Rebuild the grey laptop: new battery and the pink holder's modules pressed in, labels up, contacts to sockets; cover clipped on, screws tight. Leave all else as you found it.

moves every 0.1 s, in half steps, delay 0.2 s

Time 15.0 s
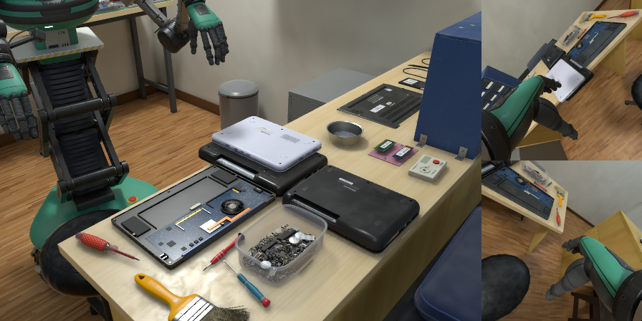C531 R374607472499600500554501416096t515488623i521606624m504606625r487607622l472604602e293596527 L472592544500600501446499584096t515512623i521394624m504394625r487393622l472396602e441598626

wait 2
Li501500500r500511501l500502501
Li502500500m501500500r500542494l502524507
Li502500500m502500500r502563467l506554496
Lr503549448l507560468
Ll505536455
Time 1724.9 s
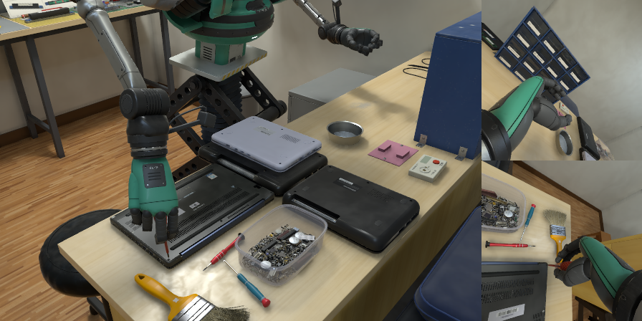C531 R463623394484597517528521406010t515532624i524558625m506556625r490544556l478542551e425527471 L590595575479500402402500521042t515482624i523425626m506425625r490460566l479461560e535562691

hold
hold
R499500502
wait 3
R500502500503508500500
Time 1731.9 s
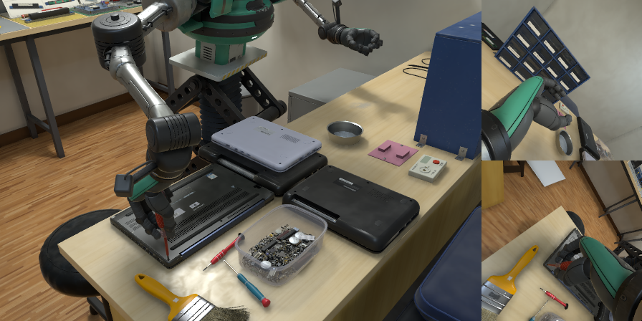C531 R463624396524597497421522557010t515533624i524558625m506556625r490544556l478542551e440558460 L590595575479500402402500521042t515482624i523425626m506425625r490460566l479461560e535562691

R503504503501584498500
R503506503501584498500
R502506501501576498500
R502504501501564498500
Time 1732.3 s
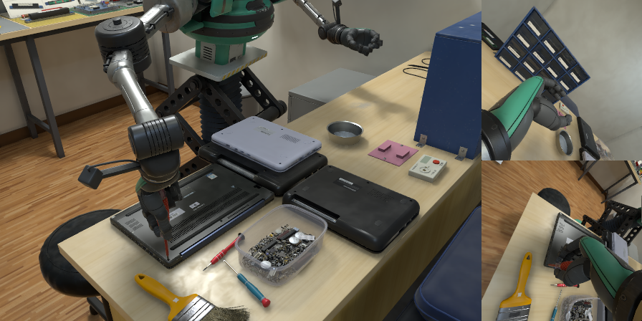C531 R463624396519597485460522589010t515533624i524558625m506556625r490544556l478542551e442560459 L590595575479500402402500521042t515482624i523425626m506425625r490460566l479461560e535562691

R502504501503544500500
R500504500502522501500
hold
hold
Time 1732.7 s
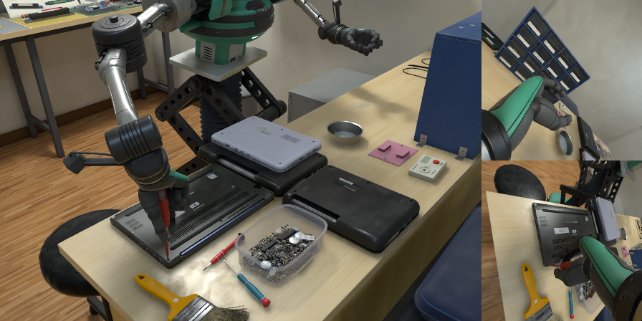C531 R463624396511597478504522598010t515532624i524558625m506556624r490544556l478542551e440559460 L590595575479500402402500521042t515482624i523425626m506425625r490460566l479461560e535562691

R500494500
R500486500500492500500
R498486499498456499500
R496492499498418499500
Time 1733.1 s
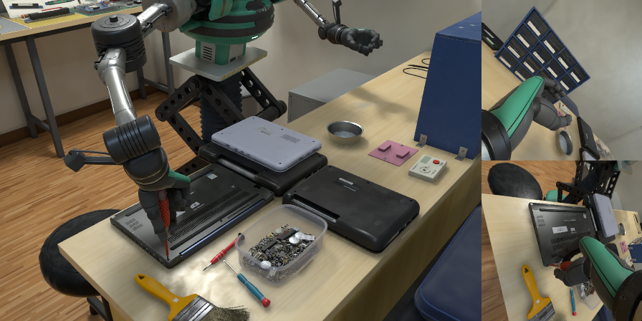C531 R463624396510597478506522597010t515533624i524558625m506556625r490544556l478542551e439558460 L590595575478500402402500522042t515482624i523425626m506425625r490460566l479461560e535562691

R497498497499398502500
R497500497499394502500i498492497
R500500497499392502500
R498498496499394502500
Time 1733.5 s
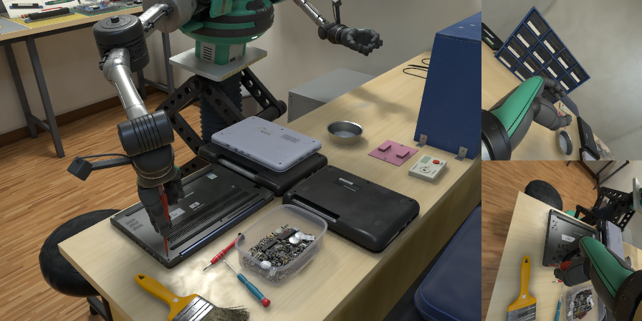C531 R463622396520597485460522589010t515533624i524558625m506556625r490544556l478542551e441558459 L590594575479500402402500521042t515482624i523425626m506425625r490460566l479461560e535562691

R498500496497394500500
R498500496497394500500
R501498496499394502500
R503498497499394502500
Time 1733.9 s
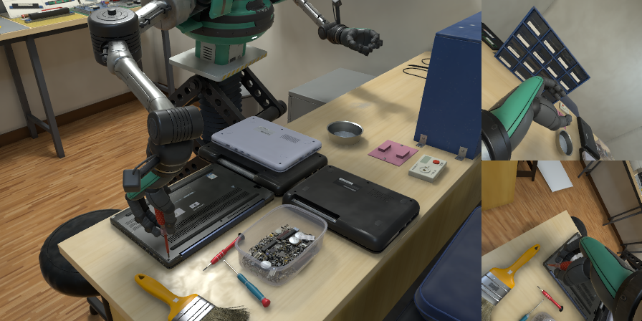C531 R463622396525597502409523535010t515533624i524558625m506556625r490544556l478542551e437554460 L590594575479500402402500521042t515482624i523425626m506425625r490460566l479461560e535562691

R503500497498394499500
R503500497498394499500
R503498497498396499500
R504498498498396499500
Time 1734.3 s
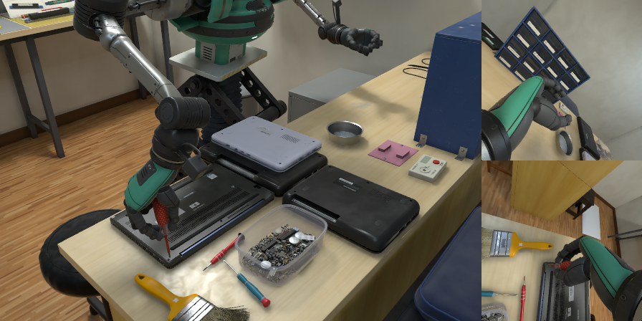C531 R463622395516597519411522460010t515533624i524558625m506556625r490544556l478542551e432541463 L590595575479500402402500521042t515482624i523425626m506425625r490460566l479461560e535562691

R504498498498394499500
R504498498498394499500
R504500498498398499500
R504500498498404499500
